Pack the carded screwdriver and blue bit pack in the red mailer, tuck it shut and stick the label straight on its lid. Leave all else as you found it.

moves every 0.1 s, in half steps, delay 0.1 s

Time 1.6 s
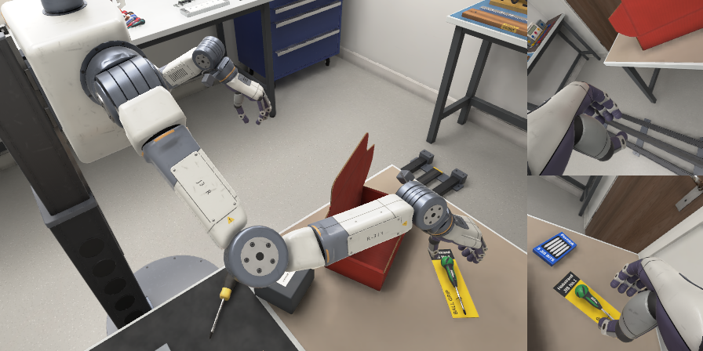C542 R598686388505600500599495511049t515515624i521579625m504579625r488580622l473582609e494634356 L484665498499600495402499517017t516464621i521436624m504430624r488427622l473425609e393653535

R531546510501524496500 L501512529496532501500t499515503
L501512529496532501500
R502506500 L500512531498532500500
L500512533498530500500
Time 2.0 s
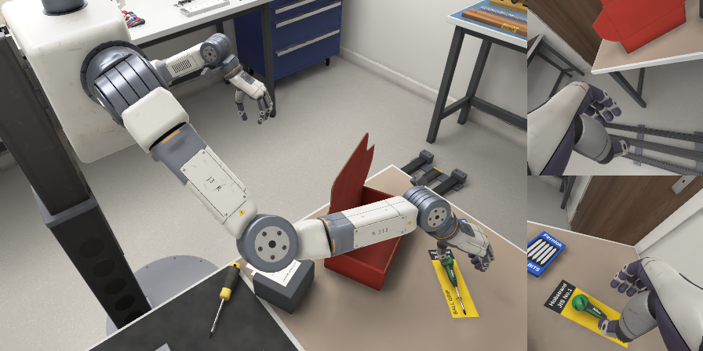C542 R602692389506600500600494500050t515515624i521579625m504579625r488580622l473582609e496637363 L484667503497600494407499537036t515479624i521428625m504428625r488427622l473425609e392650540

L499510526498522500500
L501506515498512500500
hold
hold
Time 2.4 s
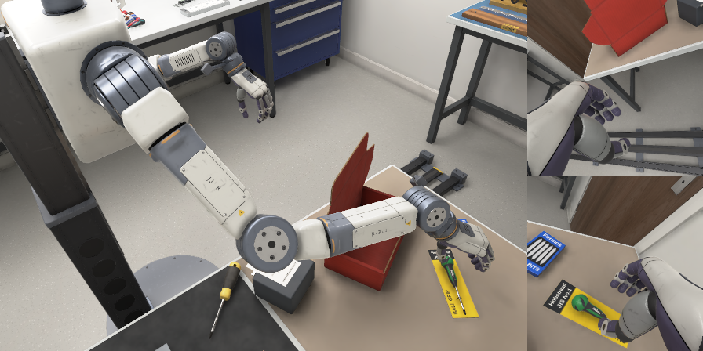C542 R602692389507600500600493500050t515515624i521579625m504579625r488580622l473582609e496638363 L484669507496600493413500549036t515479624i521428625m504428625r488427622l473425609e391647545

hold
hold
R500534500
R500568500t500505500i500495500m500495500r500495500l500496500
R498576500
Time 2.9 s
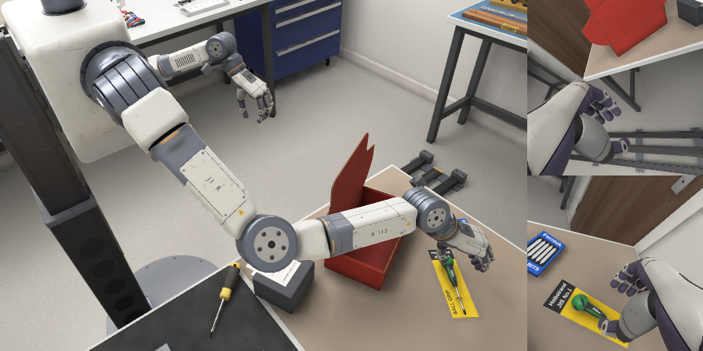C542 R602696389507600500600493500050t515515624i521579625m504579625r488580622l473582609e496639365 L484669507496600493413500549036t515479624i521428625m504428625r488427622l473425609e391647545

R500558500t500502500i500499500m500499500l500496500
R500538500t500508499i500497499m500499499r500498500
R500524500t500503500i500498500m500499500
Rt500508499i500494500m500497500
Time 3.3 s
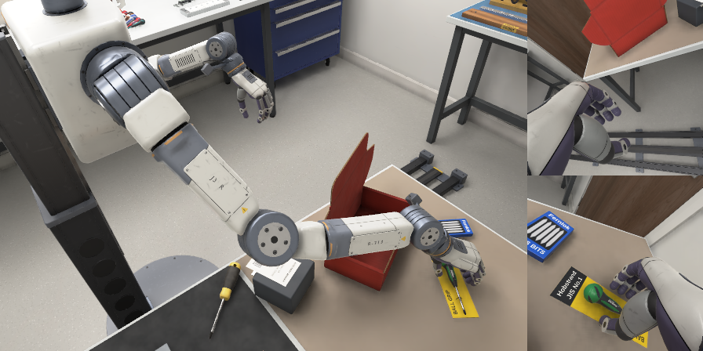C542 R602707389507600500600493500039t515521624i521575625m504576625r488575622l473577609e496641369 L484669507496600493413500549036t515479624i521428625m504428625r488427622l473425609e391647545

Rt500497501i500500501m500499501
Ri500501500
Rt500502501i500495500m500495500r500495500l500496500
Rt500505500
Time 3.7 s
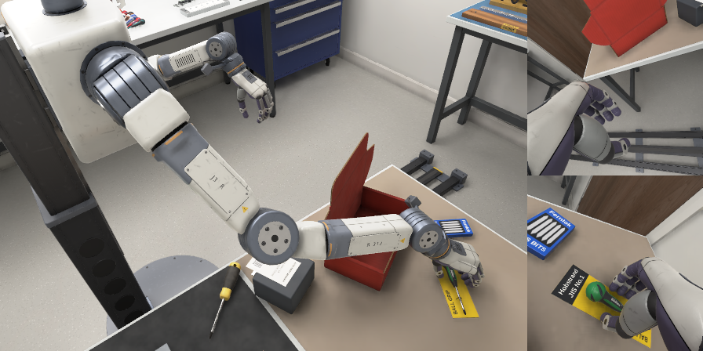C542 R602708389507600500600493500038t515521625i521573626m504574626r488575622l473577609e496641369 L484669507496600493413500549036t515479624i521428625m504428625r488427622l473425609e391647545

Rt500506500m500495500r500495500
Rt500505500i500494500m500495500r500494500l500496500
Rt500505500i500495500m500495500r500495500l500496500
Rt500505500i500494500m500495500r500494500l500496500
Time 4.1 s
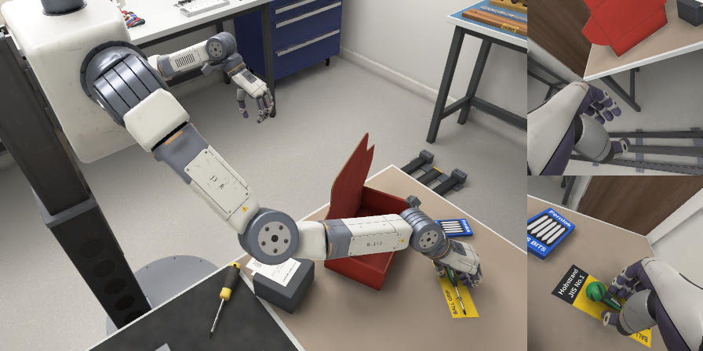C542 R602708389507600500600493500023t515528625i521565626m504567625r488567622l473572609e496641369 L484669507496600493413500549036t515479624i521428625m504428625r488427622l473425609e391647545

Rt500505500i500494500m500495500r500494500l500495500
Rt500505500i500494500m500495500r500494500l500495500
R500502500t500500499i500499500m500495500r500494500l500495500
R500502500m500495500r500494500l500495500
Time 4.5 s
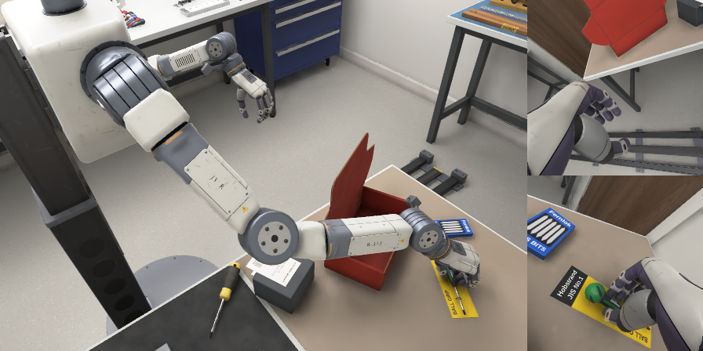C542 R602708389507600500600493500014t515531625i521560626m504561626r488560622l473566609e496641369 L484669507496600493413500549036t515479624i521428625m504428625r488427622l473425609e391647545

Rt500507498i500495498m500499499r500494500l500490500
Rt501515496i500491497m500499498
Rt502522494i499489497m500498498
Rt502522493i499488496m500496498r500496498
